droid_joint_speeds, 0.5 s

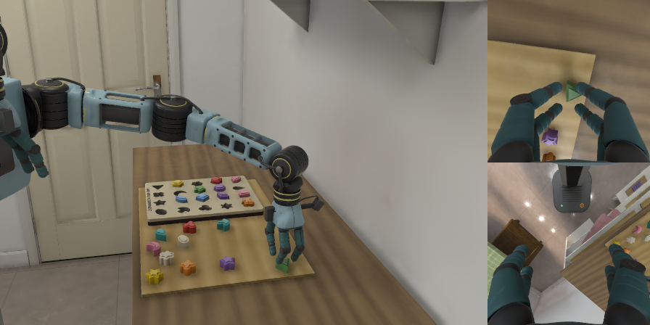R joints 119 28 -80 120 125 -97 7, 283 -38 1220, 0 0 -100, 0 100 0, 112, tips 19 -66 131, 19 66 131, -19 66 131, -19 -66 131. L joints 82 40 -95 44 -87 79 -38, 597 402 947, 0 0 -100, 75 -66 0, 18, tips 19 18 131, 19 -17 131, -19 -17 131, -19 17 131. Torso joints 773. Base. Camera 943 -433 1513, -45 82 -36, 88 48 2

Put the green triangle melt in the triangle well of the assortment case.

[0.00, 0.00, 0.00, 0.00, 0.00, 0.00, 0.00, 0.00, 0.000, 0.000, 0.000, 0.000, 0.000, 0.000, 0.000, 0.000, 0.000, 0.000, 0.000, 0.000, -0.05, -0.03, 0.00, -0.05, 0.00, -0.04, -0.02, 0.94, 0.000, -0.014, -0.001, 0.000, 0.014, 0.000, 0.000, 0.014, 0.000, 0.000, -0.011, 0.000, 0.000, 0.000, 0.000, 0.000]
